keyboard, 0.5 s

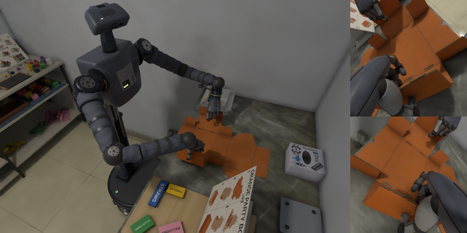R 61 895 694, -5 99 -9, 47 10 88, 30, tips 16 16 107, 16 78 108, 6 43 74, -10 40 66, -21 39 60. L 191 895 985, 4 99 10, 35 -11 93, 30, tips 16 -16 107, 16 -77 107, 6 -44 74, -10 -40 66, -21 -39 60. Base. Camera 1875, -2 67 74, 100 3 0

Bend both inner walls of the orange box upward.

R> d10 r5 w23 k18 j9 x1 L> a11 r5 s24 i19 l7 x1 thumb 0 -2 0
